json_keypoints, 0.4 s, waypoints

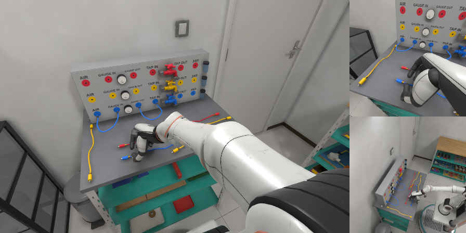R 499 108 33, 3 49 -87, 100 -6 0, 11, tips 24 44 155, 25 90 157, 9 62 106, -14 57 94, -30 55 85. Base. Head -23 38. Camera 19 122 586, 72 -31 -62, -40 -92 0
{"arm": {"points": [495.3, 48.6, 137.3, 483.8, 108.8, 33.0, 514.6, 106.9, 33.1], "thumb": [24.2, 43.7, 154.7], "index": [24.6, 90.0, 156.8], "middle": [8.8, 61.7, 105.6], "ring": [-14.0, 57.2, 93.7], "little": [-29.9, 55.3, 84.6]}, "base": [0.0, 0.0, 0.000], "head": [-0.409, 0.672]}

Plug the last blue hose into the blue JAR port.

{"arm": {"points": [503.9, 77.6, 112.0, 495.0, 138.5, 7.9, 525.6, 135.8, 8.3], "thumb": [23.7, 44.1, 154.6], "index": [24.5, 90.4, 156.1], "middle": [8.8, 61.8, 105.8], "ring": [-14.2, 57.9, 92.9], "little": [-29.5, 55.3, 84.6]}, "base": [0.1, 0.1, 0.000]}
